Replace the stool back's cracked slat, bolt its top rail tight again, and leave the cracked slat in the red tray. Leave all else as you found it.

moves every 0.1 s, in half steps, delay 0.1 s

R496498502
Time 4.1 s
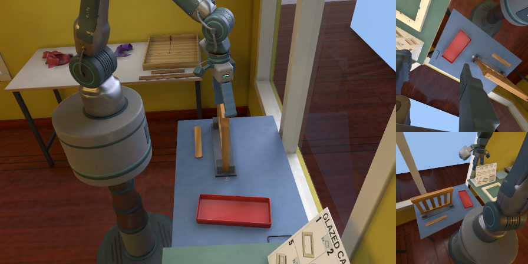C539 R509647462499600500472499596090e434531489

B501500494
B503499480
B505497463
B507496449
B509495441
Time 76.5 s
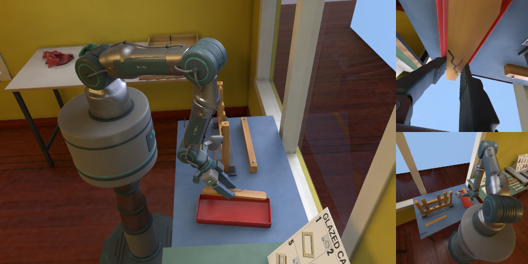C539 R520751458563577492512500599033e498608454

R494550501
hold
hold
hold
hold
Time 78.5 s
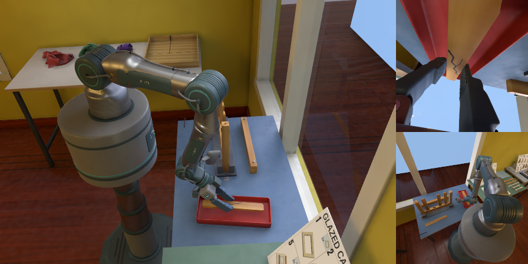C539 R519769459566574492512499599033e498630452

R496524502
hold
hold
hold
hold
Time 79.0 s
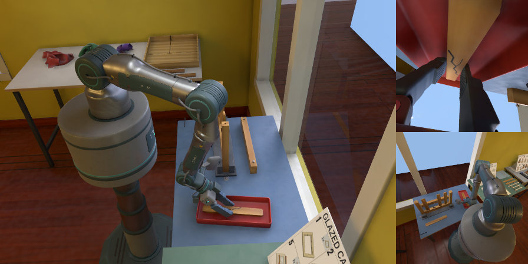C539 R519776459566574492512499599033e498636452

hold
R499498502500500500515
R499498502500500500508
hold
R499496502
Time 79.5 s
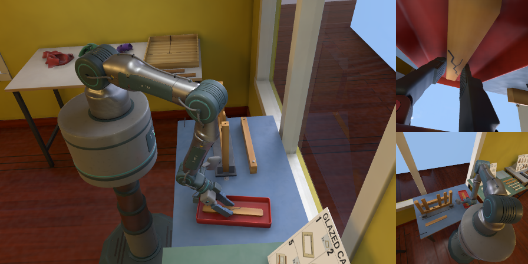C539 R519776459566575492512499599033e498636452

R499490502
R498462503
R494430511500498500500
R478420539504488505500
R461432571507478510500
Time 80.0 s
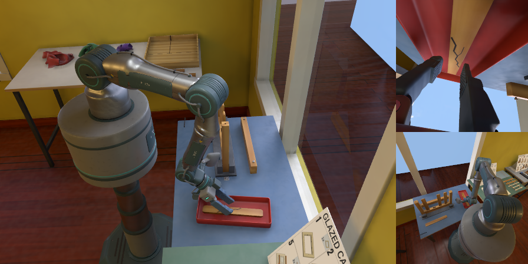C539 R519768459566575493512499599041e499629452

R443464597512470514500
R432494612515464517500
R428506616516460515500
R429508619515458514505
R432508624513454513500
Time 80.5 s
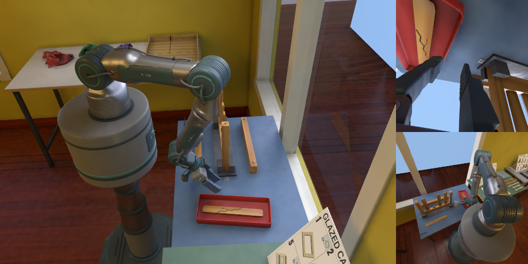C539 R504760484555582518485489598041e501619458

R438508627513450510500
R444506629514444505500
R449506629510440503500
R456506633508436499500
R462506635509432495500
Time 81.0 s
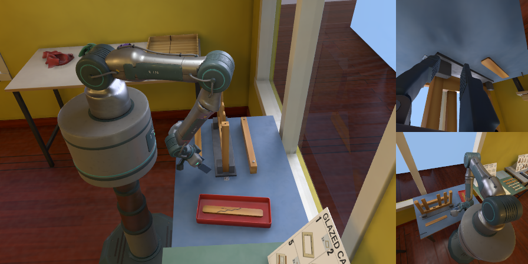C539 R488762516533582547443478579046e507624478

R468504634510428490500
R473504631508428486500
R475504625507430485500
R478504614507436485500
R481502594508448486500
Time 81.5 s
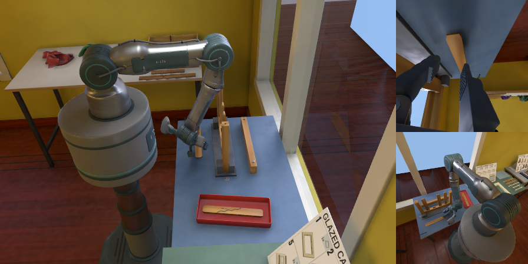C539 R480764551504577564406482528046e508624514

R486500570507462488500
R492498537505478494500
R496498512
R498498499
hold
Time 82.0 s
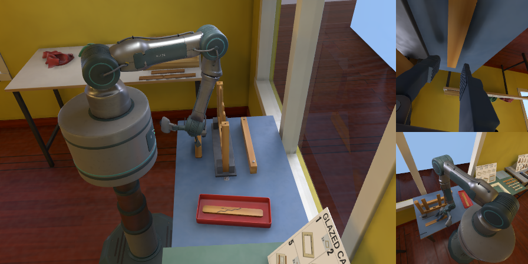C539 R477764567490574566401489498046e504624530

hold
hold
hold
R500498497
hold
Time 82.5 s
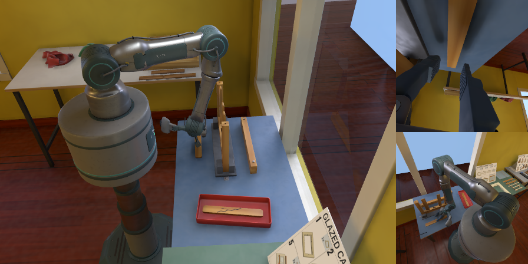C539 R477764567490574567401489498046e504624530

hold
hold
R498526496
R501554496
R501558496501498498500
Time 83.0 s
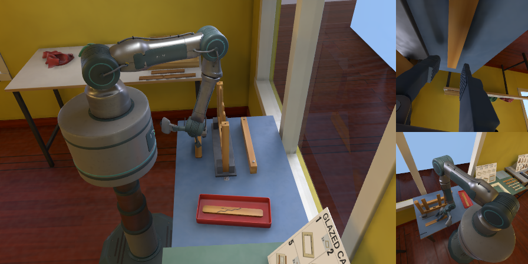C539 R478767566490574567401489498046e504626529

R502544497500498497500
R502524497498500499500
R502506497
R502500501
hold
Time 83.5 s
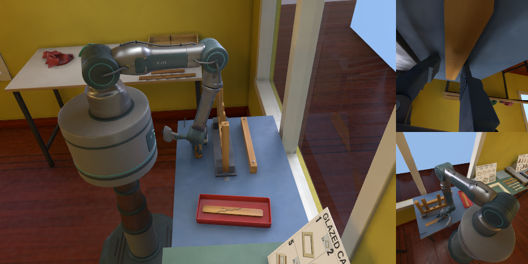C539 R479777566491574567401490497045e504636528

hold
R500500500500500500460
R500500500500500500460
R500498500502500501460
R497498500
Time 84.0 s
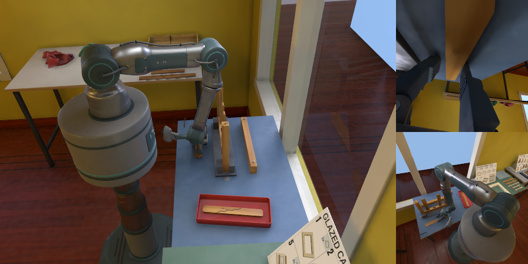C539 R479777566491574566400490498044e504636528

R497498500500500500490
R496498499500500500490
R498498499500500500490
R498498499
hold
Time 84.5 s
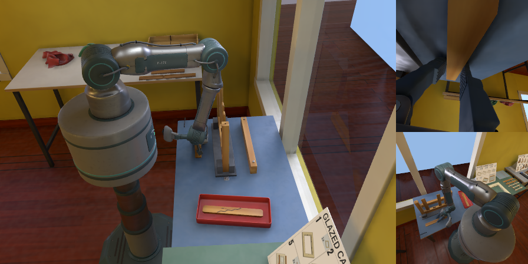C539 R479777566491574567401489498033e504636528

hold
hold
hold
hold
R498468499
